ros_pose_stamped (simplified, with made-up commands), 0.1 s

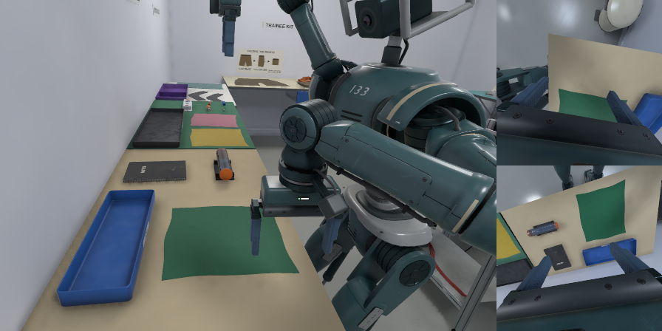R 405 -97 448, 0 0 -100, 0 100 0, 110. L 314 313 175, -2 -3 -100, 100 -3 -2, 110. Base. Camera 452 694 493, -13 -90 -41, -99 12 6
right_pose: {position: {x: 0.4048, y: -0.0968, z: 0.4483}, orientation: {x: 0.000, y: -1.000, z: 0.000, w: 0.000}}
right_gripper: {position: 0.1100}
left_pose: {position: {x: 0.3141, y: 0.3126, z: 0.1755}, orientation: {x: 0.719, y: 0.695, z: -0.017, w: 0.005}}
left_gripper: {position: 0.1100}
base: {forward: 0.0000, left: 0.0000, turn_left: 0.000}

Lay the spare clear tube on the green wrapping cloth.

right_pose: {position: {x: 0.4048, y: -0.0967, z: 0.4483}, orientation: {x: 0.000, y: -1.000, z: 0.000, w: 0.000}}
left_pose: {position: {x: 0.3152, y: 0.3040, z: 0.1712}, orientation: {x: 0.715, y: 0.699, z: -0.007, w: 0.003}}
